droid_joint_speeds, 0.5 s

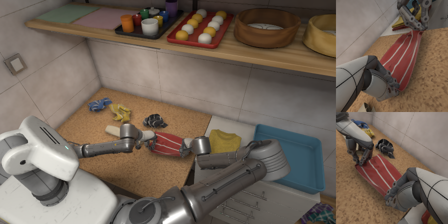R joints 81 59 -120 112 16 -16 100, 576 -141 853, -17 18 -97, 85 52 -5, 0, tips 17 44 135, 26 51 134, 7 55 136, -11 47 60. L joints 30 31 -53 113 21 -71 38, 579 60 817, 0 0 -100, -87 50 0, 0, tips 17 -40 135, 26 -51 135, 8 -53 136, -11 -45 62. Torso joints 749. Base. Camera -28 -374 1806, 64 33 -69, 41 -91 -5

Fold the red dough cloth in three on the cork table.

[0.00, 0.00, 0.00, 0.00, 0.00, 0.00, 0.00, 1.00, 0.000, 0.000, 0.000, 0.000, 0.000, 0.000, 0.000, 0.000, 0.000, 0.000, 0.000, 0.000, 0.02, 0.01, 0.08, 0.04, 0.12, -0.08, 0.06, 1.00, 0.000, 0.000, 0.000, 0.000, 0.000, 0.000, 0.000, 0.000, 0.000, -0.002, -0.002, -0.002, 0.000, 0.000, 0.000, 0.000]
